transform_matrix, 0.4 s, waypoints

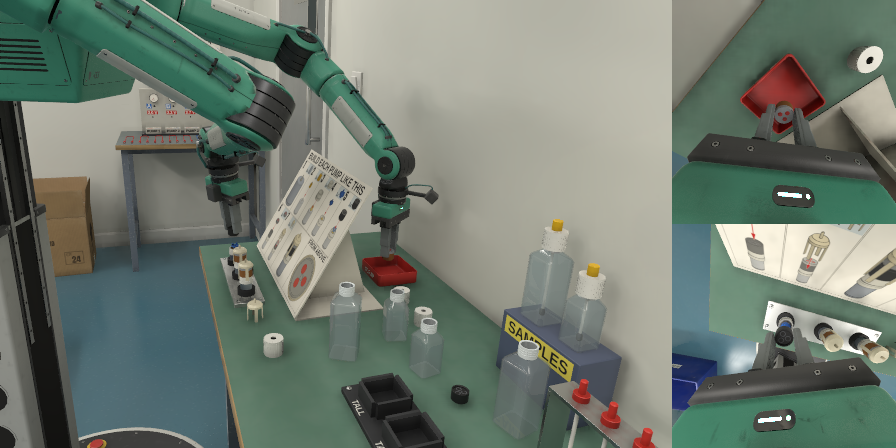R 288 246 887, 10 8 -99, 67 -75 1, 27. L 660 208 848, -1 -1 -100, -55 -83 1, 27. Base. Camera 480 -916 1280, 5 95 -31, 100 -4 3
right matrix: 0.738 0.666 0.103 0.288 0.661 -0.746 0.084 0.246 0.133 0.006 -0.991 0.887; gripper: 0.027
left matrix: 0.833 -0.554 -0.008 0.660 -0.554 -0.833 -0.006 0.208 -0.004 0.010 -1.000 0.848; gripper: 0.027
base: 0.000 0.000 0.000

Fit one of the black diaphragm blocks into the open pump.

right matrix: 0.739 0.666 0.105 0.288 0.660 -0.746 0.086 0.246 0.136 0.006 -0.991 0.883; gripper: 0.024
left matrix: 0.833 -0.554 -0.006 0.660 -0.554 -0.833 -0.005 0.208 -0.002 0.008 -1.000 0.844; gripper: 0.023
